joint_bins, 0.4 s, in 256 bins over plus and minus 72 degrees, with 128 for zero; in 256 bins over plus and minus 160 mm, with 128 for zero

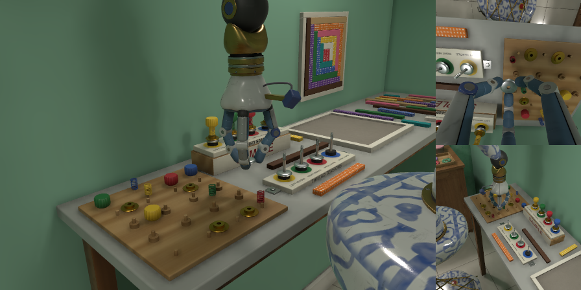R joints -26 19 -12 125 7 37 -65, 409 98 84, -1 0 -100, 28 96 0, 26, tips 0 -20 146, 19 11 146, -18 11 146. Torso joints 529. Base. Camera -80 468 314, 80 -51 -32, -54 -84 -4

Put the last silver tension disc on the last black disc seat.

151 129 125 126 129 129 103 19 128 128 128 128 128 128 128 128 128 128 128 128 128
